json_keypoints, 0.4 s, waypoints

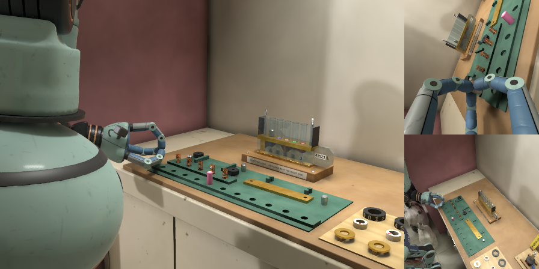R 338 168 49, 83 -52 -22, -19 11 -97, 5, tips 0 -6 131, 11 6 132, -12 6 132. Base. Camera -265 -565 341, 68 68 -26, 71 -70 1
{"arm": {"points": [239.0, 230.2, 76.3, 340.6, 166.7, 61.8, 335.6, 169.6, 37.0], "thumb": [0.0, -6.4, 131.1], "index": [11.2, 5.8, 131.8], "middle": [-11.7, 6.0, 132.0]}, "base": [0.0, 0.0, 0.000]}

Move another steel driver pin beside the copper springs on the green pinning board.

{"arm": {"points": [236.2, 232.7, 73.3, 339.8, 173.7, 56.9, 335.9, 175.7, 37.3], "thumb": [0.0, -4.4, 130.6], "index": [5.4, 5.6, 128.8], "middle": [-6.0, 4.7, 129.1]}, "base": [-0.1, 0.0, 0.000]}
